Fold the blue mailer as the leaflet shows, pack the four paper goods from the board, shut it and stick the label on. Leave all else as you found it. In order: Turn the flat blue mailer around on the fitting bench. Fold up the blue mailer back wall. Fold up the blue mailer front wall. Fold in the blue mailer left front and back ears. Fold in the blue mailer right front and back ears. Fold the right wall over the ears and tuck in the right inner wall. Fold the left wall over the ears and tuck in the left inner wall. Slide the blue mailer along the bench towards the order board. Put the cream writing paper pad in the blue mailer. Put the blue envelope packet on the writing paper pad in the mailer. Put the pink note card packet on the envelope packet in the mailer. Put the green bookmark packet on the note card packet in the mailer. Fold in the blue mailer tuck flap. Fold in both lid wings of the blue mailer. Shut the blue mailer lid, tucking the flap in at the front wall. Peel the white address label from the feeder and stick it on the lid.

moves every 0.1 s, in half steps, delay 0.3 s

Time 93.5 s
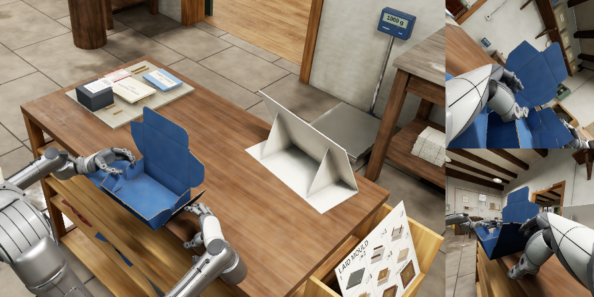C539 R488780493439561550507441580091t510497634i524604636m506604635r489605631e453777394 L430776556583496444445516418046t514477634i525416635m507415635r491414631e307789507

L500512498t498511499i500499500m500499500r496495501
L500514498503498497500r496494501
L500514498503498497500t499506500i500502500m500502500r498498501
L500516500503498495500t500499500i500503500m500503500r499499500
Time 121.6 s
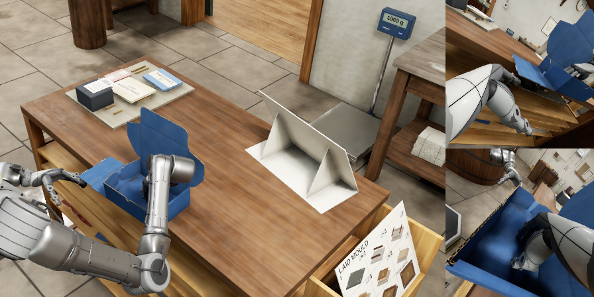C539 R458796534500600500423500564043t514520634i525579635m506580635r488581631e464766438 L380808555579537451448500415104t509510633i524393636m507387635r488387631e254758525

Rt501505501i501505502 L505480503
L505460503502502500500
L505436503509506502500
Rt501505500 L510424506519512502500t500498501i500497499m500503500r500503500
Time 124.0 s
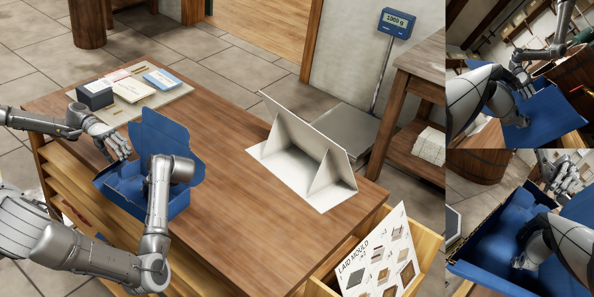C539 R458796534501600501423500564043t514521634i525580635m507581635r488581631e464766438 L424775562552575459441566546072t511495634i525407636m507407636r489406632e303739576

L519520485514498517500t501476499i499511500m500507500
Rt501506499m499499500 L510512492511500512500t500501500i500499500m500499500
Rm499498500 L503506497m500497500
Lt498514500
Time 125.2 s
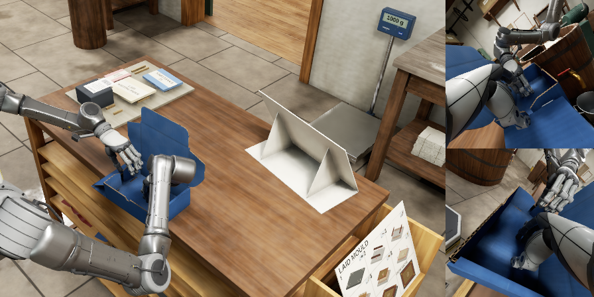C539 R458796534500600501423499564043t514521634i525580636m506581636r488581631e464766438 L431781556536589472430545555071t511495633i525407635m507408635r489406631e315729583

hold
Lt500498500
Ri501508500 L502490500t500497500
L502474500
L502452500t501497500
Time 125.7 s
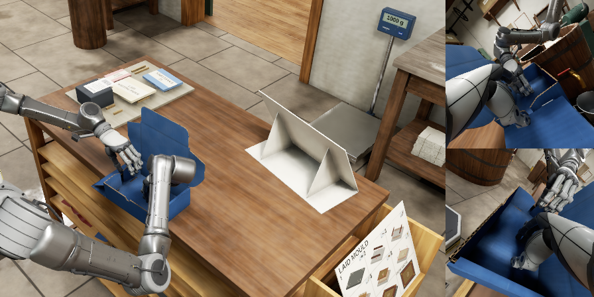C539 R458796534500600501423499564042t514521634i525580636m507580635r488581631e464766438 L431781557536589472429545555070t511493634i525407635m507408635r489406631e315729583

Ri500507501 L498436500
Rt501506500 L472438510492498490500t500498500
Rm499499500 L436452524482494475500t500501500i500499500m500499500
Ri500506501 L398472537473492463500t499504500i500496500m500496500r500497500
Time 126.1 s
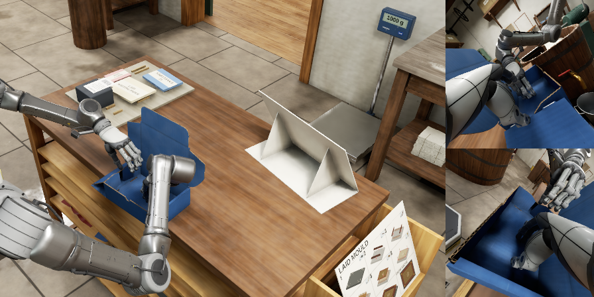C539 R458796534500600500423500564043t514521634i525581635m507580635r488581631e464766438 L431776557536589472429545555068t512492634i525407635m507408635r489406631e314725584

Rt501505500 L375486546467490454500
L371514549467488452500
Ri500505501m500500501 L383542544472488457500r500499500
Rt501505500 L398576539476488464500t500501500
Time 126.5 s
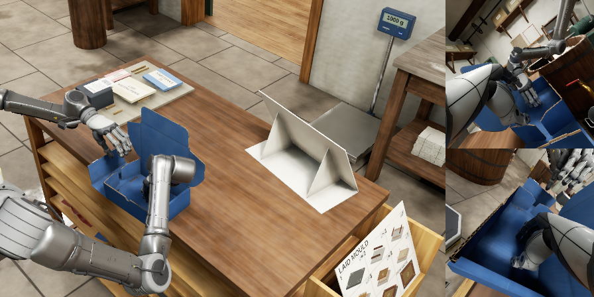C539 R458796534500600501423500563042t514522634i525581635m506580635r488581631e464766438 L420765560549580465436560547070t512492634i525406635m507406635r489405631e298728580

Rm500501500 L409600534481488471500t500499500i500501500m500501500r500501500
L428596528485490479500t500497500i500502500
Rm501502500 L447576520490492484500t500499500i500501500
Ri500505502m501502501 L470546511494496491500
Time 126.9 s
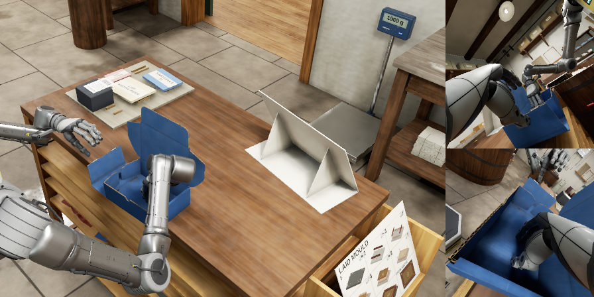C539 R458796534500600500423500563042t514521634i525581635m506579635r488581631e464766438 L398768569571556457453583530075t511494634i525403635m507404635r488403631e278744563

Lm500501500
Li500501500
Ri501506501
hold
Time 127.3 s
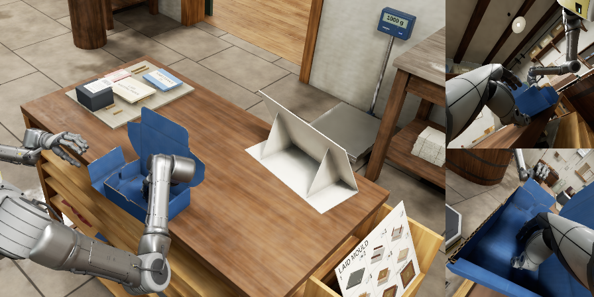C539 R458796534500600500423500563043t514521634i525580635m507580635r488581631e464766438 L384785574581540457465592519072t511493634i525405635m507404635r489404631e277754555

Rt501505500 L509508496
L520518489502500502500i500501500m500501500r500501500
L534530478503500503500t501496500i500504500m500504500r500505500
Rm499501500 L546538469t500493500m500502500
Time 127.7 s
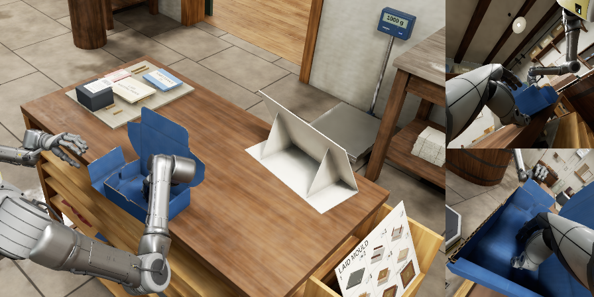C539 R458796534500600501423499564043t514521634i525580636m507580636r488581631e464766438 L384785574581540457464592519072t511493634i525406635m507405635r489404631e277754555

L553532464501500504500t500501500i500501500r500501500
L554520466t500499500i500502500m500502500r500502500
Rm500501500 L551508464t501497500i500504500m500505500r500504500
L551502462t501489500i500506500m500503500
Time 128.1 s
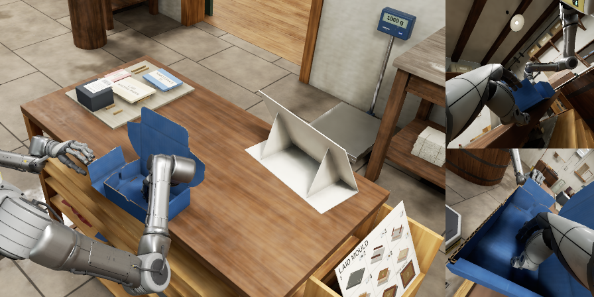C539 R458796534500600501423500564043t514521634i525580636m506580635r488581631e464766438 L392792569580542457463591520064t512489634i525409635m507408635r489408631e281758554

L551498464t502476497i500512499m500506499r500502500
Ri500506500m500499500 L548498467t502470494i499517498m500509499r500504500
L536498476503500505500t501478495i499515498m500510499r500504500
L520498487506500509500t498510502i501498501m500499501r500501500
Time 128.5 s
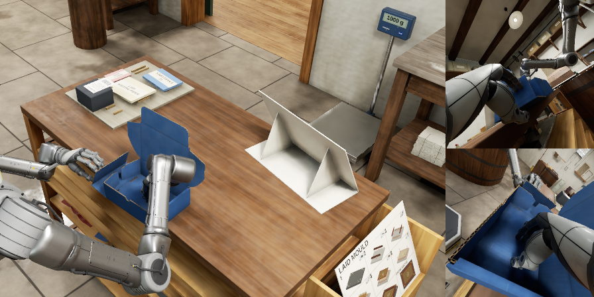C539 R458796534500600500423500564043t514521634i525580636m506581635r488581631e464766438 L402794562580543458462591520053t513482634i524414635m507411635r489412631e287762552

L509498494507500513500i501495501m500499501r500502500
L509498496507500513500t497515502i501493501r500504500
Rm501499500 L508498498506500511500m500502500
L506494499504500509500t500502500i500498500r500502500
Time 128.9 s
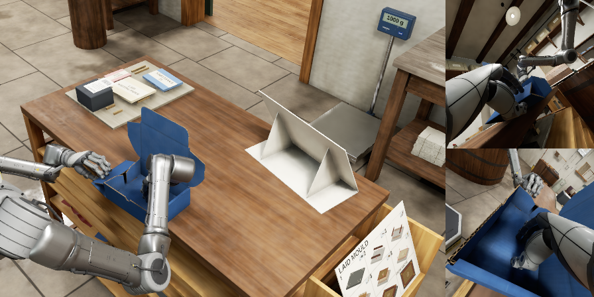C539 R458796534501600500423501564043t514521634i525580635m506581635r488581631e464766438 L408793558578547459459588522034t515471633i525423635m507418635r489415631e289763552

Ri500505501 L506490499504502507500t500499500
L506484499i500500501
Rm500499501 L507482503497504497500t500499500
Ri500505502 L507482505494504491500t500496500i500502500m500501500r500503500
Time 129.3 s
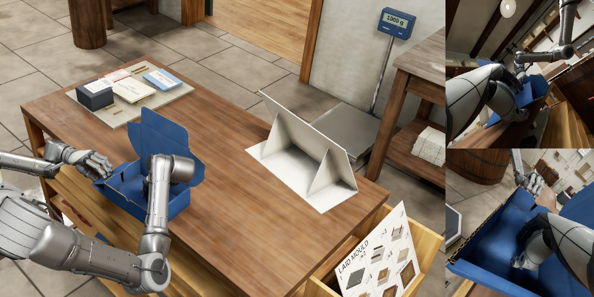C539 R458796534501600500423501564043t514521634i525581635m507581635r488581631e464766438 L409793557574554460452584525046t514480634i525418635m507419635r489419631e288760555

L510482506494504489500t500497500i500501499m499500500r500502500
Rt501505499 L511478506495506489500t500498500m500499500r500499500
L513478505496506491500t500502500i500497500m500496500r500495500
Ri501506501 L513484505497504495500r500495500
